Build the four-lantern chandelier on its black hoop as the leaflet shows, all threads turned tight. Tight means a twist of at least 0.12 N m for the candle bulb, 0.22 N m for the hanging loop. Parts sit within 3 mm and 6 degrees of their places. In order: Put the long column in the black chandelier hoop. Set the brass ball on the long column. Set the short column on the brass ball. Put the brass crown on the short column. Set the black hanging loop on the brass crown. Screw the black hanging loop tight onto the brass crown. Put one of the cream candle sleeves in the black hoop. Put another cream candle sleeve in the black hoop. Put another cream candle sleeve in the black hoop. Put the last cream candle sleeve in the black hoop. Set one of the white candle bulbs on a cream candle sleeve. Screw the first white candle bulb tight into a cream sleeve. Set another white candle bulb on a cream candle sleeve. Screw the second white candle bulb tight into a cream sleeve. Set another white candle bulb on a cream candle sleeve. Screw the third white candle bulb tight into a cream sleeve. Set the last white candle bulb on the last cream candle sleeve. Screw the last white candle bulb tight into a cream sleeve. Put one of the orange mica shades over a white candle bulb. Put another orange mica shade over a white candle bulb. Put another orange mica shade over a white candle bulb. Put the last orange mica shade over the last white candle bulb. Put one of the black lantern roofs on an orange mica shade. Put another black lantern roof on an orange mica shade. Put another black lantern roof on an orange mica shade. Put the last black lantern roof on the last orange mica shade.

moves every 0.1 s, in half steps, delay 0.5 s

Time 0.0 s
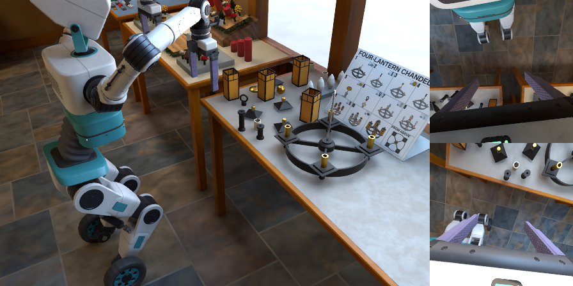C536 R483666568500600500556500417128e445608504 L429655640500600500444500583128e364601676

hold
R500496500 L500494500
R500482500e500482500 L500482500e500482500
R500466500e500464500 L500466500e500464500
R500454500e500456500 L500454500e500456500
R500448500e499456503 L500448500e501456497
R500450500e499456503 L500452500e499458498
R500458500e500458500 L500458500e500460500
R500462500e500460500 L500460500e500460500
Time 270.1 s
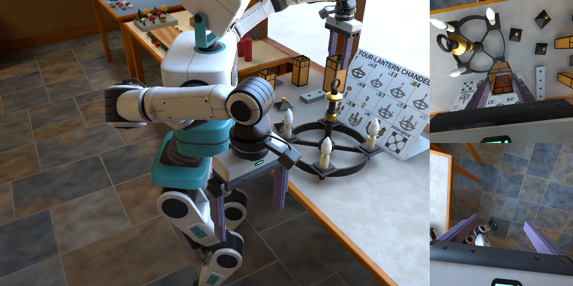C536 R513646380500600500416500446128e453601419 L607663580500600500454500589057e557613634

L500564500500500500500
L498544501
L500524500
L500514500
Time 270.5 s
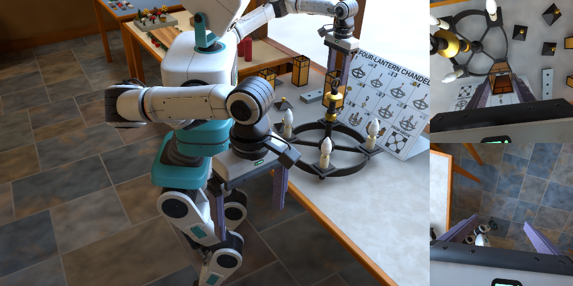C536 R513645380500600500416500446128e453601419 L607681579500600500454500589057e559620637

L500508500
L500510500
L500508500
L498506501
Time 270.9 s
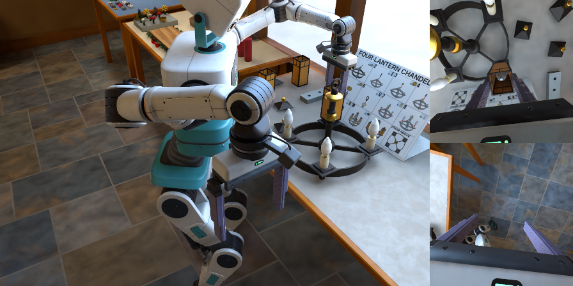C536 R513645380500600500416500446128e453601419 L607691579500600500454500589057e559624638

L498504501
hold
hold
L500502500500500500522
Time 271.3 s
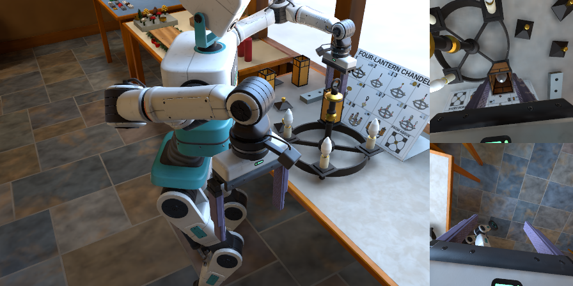C536 R513645380500600500416500446128e453601419 L607694579500600500454500589057e560625638

hold
hold
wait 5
L500488500
L500468500
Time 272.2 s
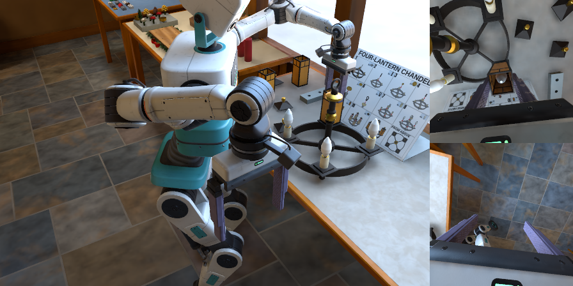C536 R513646380500600500416500446128e453601419 L607694579500600500454500589057e560625638

L501458502500496500500
L500462500501490502500
L500472511499474503500
L500482529499454503500
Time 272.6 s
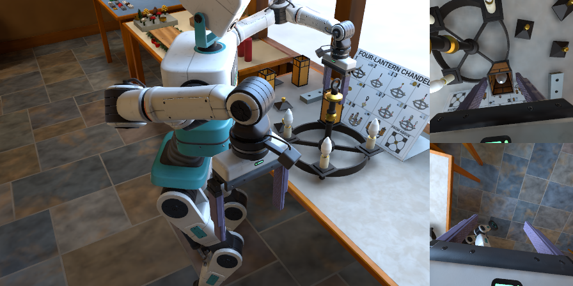C536 R513645380500600500416500446128e453601419 L607694579500600500454500589079e560625638

L498488545498440501500
L498492554498436501500
L499496562500436500500
L500498572502432499500
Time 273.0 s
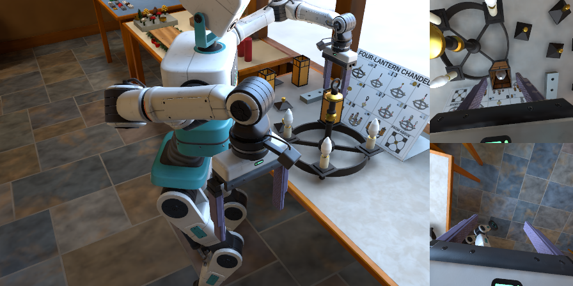C536 R513645380500600500416500446128e453601419 L607686580500600500449500586079e559622638

L500498588502420499507
L500500606500408500500
L500502616500400500500
L501504618500396500500e454508543
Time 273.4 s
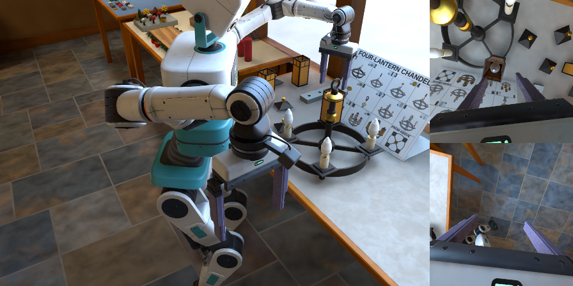C536 R513645380500600500416500446128e453601419 L607684590499600498416500555079e554622645

L502504616500398500500
L500506616497398497500
L497510618495400494500
L492512618493402490500
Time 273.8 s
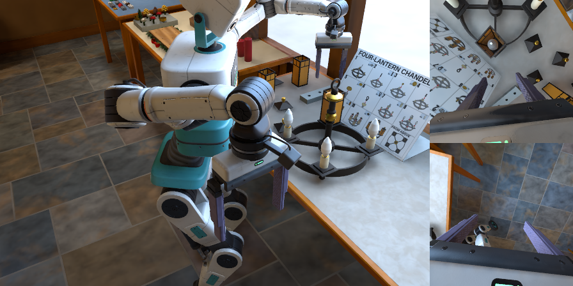C536 R513646380500600500416500446128e453601419 L607683611500600499400500494079e544625656

L488514618494408483500
L482518620496412477500
L474522622498420472500
L467524620502428471500
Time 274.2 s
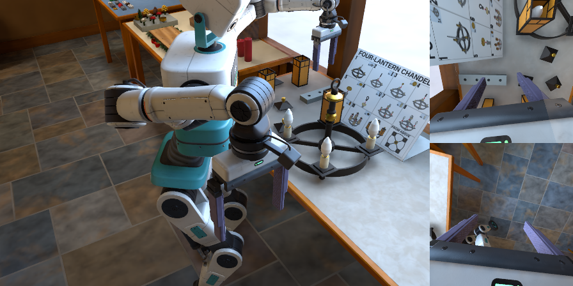C536 R513646380500600500416500446128e453601419 L607685636503600497434500425086e533629665

L465522606505438472500
L467518587508452474500
L474514564509468481500e442534502
L485508540506480489500e467526500
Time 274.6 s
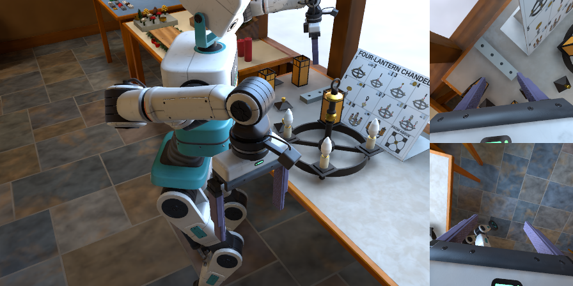C536 R513645380500600500416500446128e452601419 L603688663518598500497500400086e515638674

L493504519502490495500
hold
hold
L500500500
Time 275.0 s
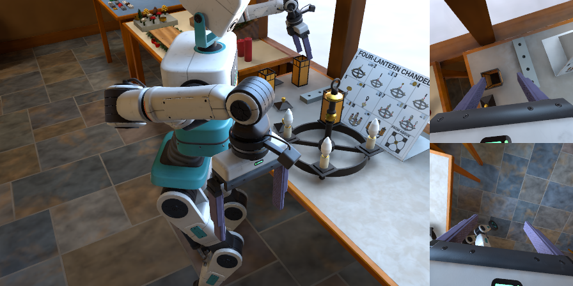C536 R513645380500600500416500446128e453601419 L596693684535592515539500408086e497646677

hold
L503510501
L505524502
L508538503
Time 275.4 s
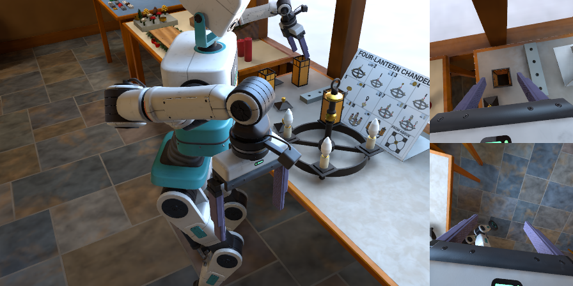C536 R513646380500600500416500446128e452601419 L595694688538591518544500410086e495648676

L509544505502500499500
L508542503
L505536502
L503526503500500500460
L503512501500500500460
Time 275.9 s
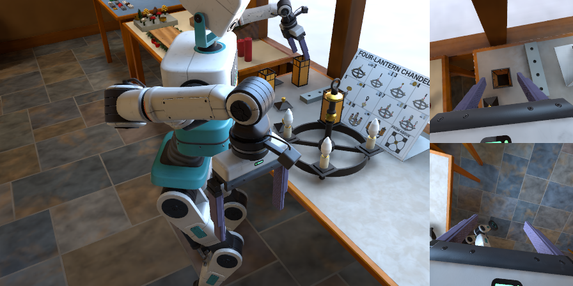C536 R513645380500600500416500446128e452601419 L595697688538591518544500410086e496648676

L502502499500500500460
hold
L498500501500500500460
L500500500500500500460
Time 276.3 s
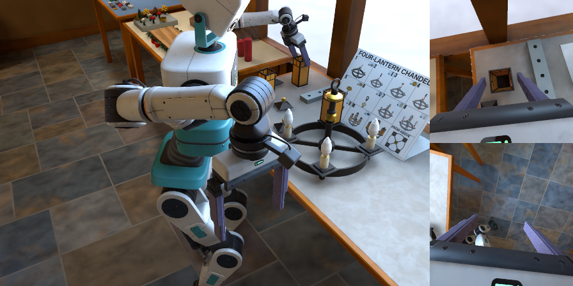C536 R513645380500600500416500446128e452601419 L597706689538591519545500410086e496647676

L500500500500500500490
L500500500500500500490
L500500500500500500490
hold
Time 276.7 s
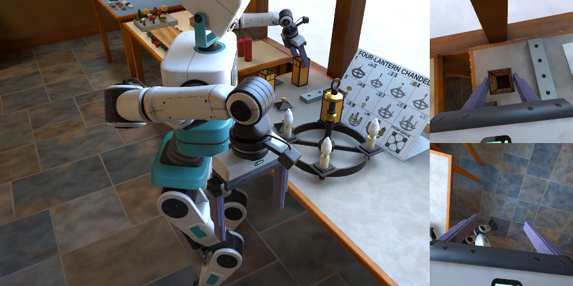C536 R513646380500600500416500446128e452601419 L597707689538591519545500410058e496647677

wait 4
L499486498500502500500
L500470491500508500500
L505452467500520500500
L508444441500528500500
L514434415500534500500
L519428397500538500500
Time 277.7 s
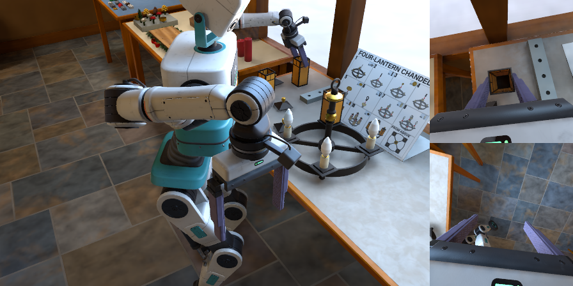C536 R513645380500600500416500446128e452601419 L597706689538591519544500410057e496647676

L521428387500538500500
L525432385498536501500
L527434386498536501500
L532434387500536500500
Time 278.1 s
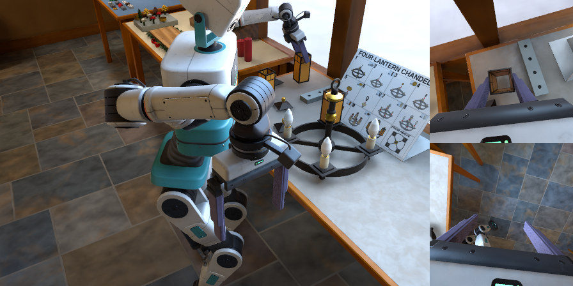C536 R513645380500600500416500446128e452601419 L598696680540591513529500404057e497646677

L536436387500536500500e570452479
L541440387498536501500e572444474
L547440391499536498500
L553446390499536498500
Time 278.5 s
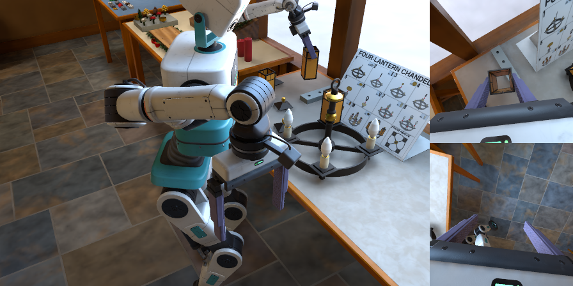C536 R513645380500600500416500446128e452601419 L603680655542591501501500400057e508640676

L560450391500536500500
L563456392500536500500
L564466390499536498500
L561474387498538496500e575468424
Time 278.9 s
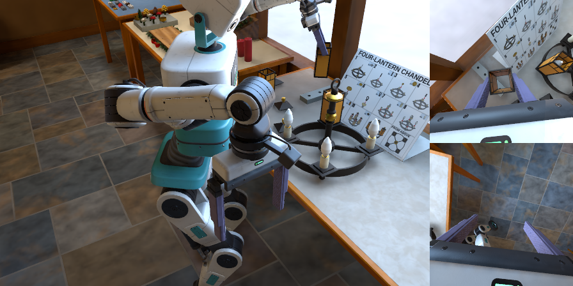C536 R513646380500600500416500446128e453601419 L611667631540591489474500403057e524629670

L554484383499538498500e570474418
L548494377499540498500e567484410
L535508374499540498500e561496411
L523518377499538498500e551504415
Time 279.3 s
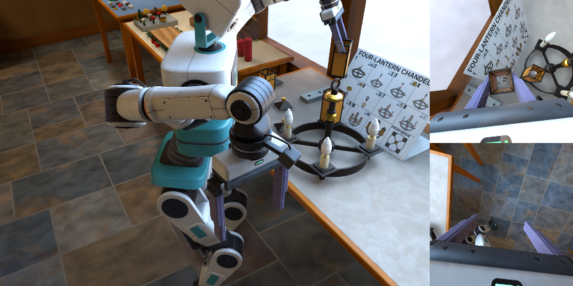C536 R513646380500600500416500446128e453601419 L625656607535591479449500414057e542619656

L511520394499532498500
L501520416499524498500
L498514446499514498500
L498508470499508498500
